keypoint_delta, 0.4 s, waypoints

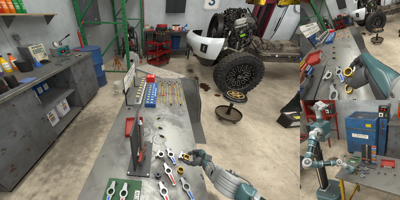R 185 608 399, -65 65 39, 51 -1 86, 15, tips 15 25 124, 15 66 125, 7 45 62, -10 43 56, -22 41 51. Base. Camera 1508, 0 55 84, 100 0 0

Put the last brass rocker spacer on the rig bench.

R528577491508498515492498489t501517495i503483495m500499501r499500500l500500500
